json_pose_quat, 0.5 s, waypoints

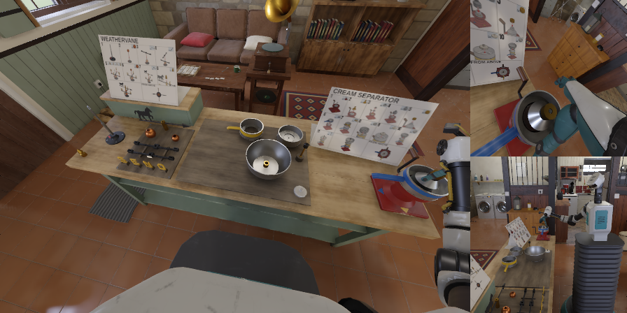R 481 -637 184, 1 7 -100, 50 -86 -6, 96, tips 15 -36 106, 21 129 107, 4 131 108, -12 131 104, -31 125 83. Base. Camera 84 6 678, 59 11 -80, 17 -99 -1
{"arm": {"position": [0.481, -0.637, 0.184], "rotation": [0.034, -0.965, -0.259, -0.014], "gripper": 0.096, "thumb": [0.015, -0.036, 0.106], "index": [0.021, 0.129, 0.107], "middle": [0.004, 0.131, 0.108], "ring": [-0.012, 0.131, 0.104], "little": [-0.031, 0.125, 0.083]}, "base": [0.000, 0.000, 0.000]}

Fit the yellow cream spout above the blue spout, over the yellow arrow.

{"arm": {"position": [0.521, -0.562, 0.220], "rotation": [0.039, -0.975, -0.221, 0.007], "thumb": [0.015, -0.036, 0.105], "index": [0.021, 0.129, 0.108], "middle": [0.004, 0.131, 0.107]}}
